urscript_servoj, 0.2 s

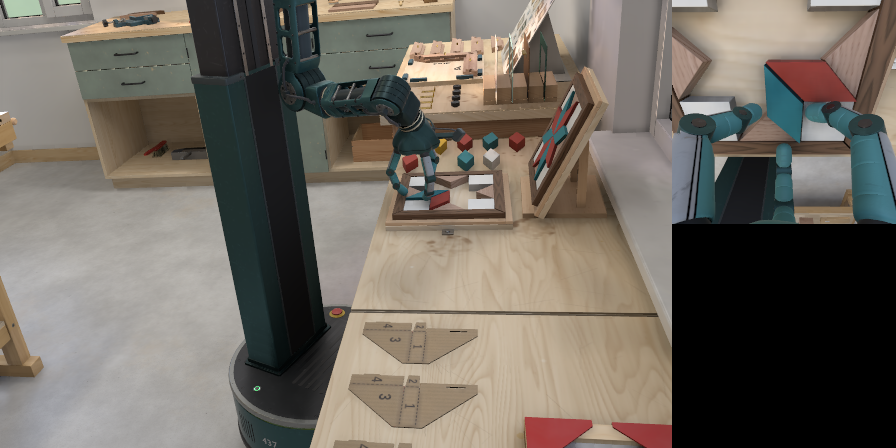R joints 12 -12 112 41 -100 94, 317 26 48, 1 1 -100, -13 -99 -1, 52, tips 0 -35 152, 30 17 152, -29 17 152. Torso joints 712. Base. Camera 964 -1175 635, -53 73 -43, 83 55 -11
servoj([0.2025, -0.2025, 1.9561, 0.7213, -1.7463, 1.6330])
rq_move(166)
set_thumb([0.000, -0.035, 0.152])
set_index([0.030, 0.017, 0.152])
set_middle([-0.029, 0.017, 0.152])
set_torso([0.712])
set_base([0.000, 0.000, 0.0000])

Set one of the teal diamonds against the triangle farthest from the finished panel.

servoj([0.1887, -0.2014, 1.9927, 0.7255, -1.7655, 1.6682])
rq_move(162)
set_index([0.030, 0.018, 0.152])
set_middle([-0.031, 0.018, 0.152])
set_base([0.000, 0.000, -0.0001])
